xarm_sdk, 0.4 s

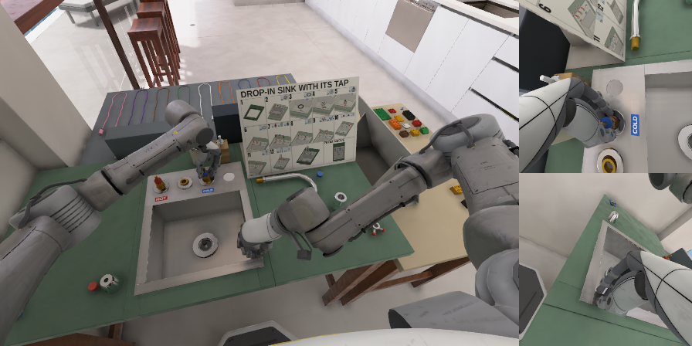R 366 -57 870, 0 0 -100, 21 98 0, 5, tips 17 40 134, 26 61 136, 7 61 135, -11 44 71. L 662 60 891, -24 34 -91, -53 73 42, 23, tips 15 -32 135, 26 -70 136, 7 -71 137, -11 -44 71. Base. Head -12 50. Camera 131 -17 1497, 63 -13 -77, -21 -98 0
right.set_servo_cartesian([366.5, -56.8, 870.0, -179.8, 0.2, 167.7])
right.set_gripper_position(39)
right.move_thumb(16.8, 40.2, 134.5)
right.move_index(25.6, 61.1, 135.9)
right.move_middle(7.2, 61.1, 135.0)
right.move_ring(-11.0, 43.8, 70.9)
left.set_servo_cartesian([662.0, 59.6, 891.1, 155.1, 0.2, -144.2])
left.set_gripper_position(188)
left.move_thumb(15.4, -31.6, 134.8)
left.move_index(26.3, -70.0, 136.5)
left.move_middle(6.9, -71.4, 136.5)
left.move_ring(-10.6, -43.6, 71.3)
base.move(0.0, 0.0, 0.0)
head.move(-12.0, 50.0)

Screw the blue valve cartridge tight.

right.set_servo_cartesian([366.6, -57.4, 865.2, -180.0, 0.2, 167.6])
right.set_gripper_position(62)
right.move_thumb(15.7, 36.9, 135.3)
right.move_index(25.6, 61.0, 135.9)
right.move_ring(-11.0, 43.8, 71.0)
left.set_servo_cartesian([660.4, 60.0, 890.2, 155.0, 0.2, -173.5])
left.set_gripper_position(58)
left.move_thumb(16.4, -43.0, 131.7)
left.move_index(25.1, -60.5, 134.2)
left.move_middle(6.9, -63.2, 133.6)
left.move_ring(-10.6, -43.6, 67.4)
head.move(-12.2, 49.8)
